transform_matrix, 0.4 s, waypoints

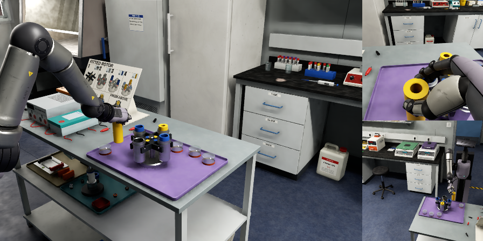R 532 -62 178, 35 64 -68, 88 -48 0, 32, tips 13 17 104, 20 61 106, 5 62 105, -8 36 48. Base. Camera -168 -946 627, 72 59 -38, 63 -77 0
matrix: 0.331 0.876 0.351 0.532 0.594 -0.483 0.644 -0.062 0.733 -0.005 -0.680 0.178; gripper: 0.032; thumb: 0.013 0.017 0.104; index: 0.020 0.061 0.106; middle: 0.005 0.062 0.105; ring: -0.008 0.036 0.048
base: 0.000 0.000 0.000

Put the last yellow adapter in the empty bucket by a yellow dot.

matrix: 0.513 0.693 0.506 0.540 0.493 -0.721 0.487 -0.134 0.702 -0.001 -0.712 0.225; gripper: 0.016; thumb: 0.014 0.036 0.100; index: 0.019 0.053 0.103; middle: 0.005 0.053 0.102; ring: -0.008 0.035 0.048
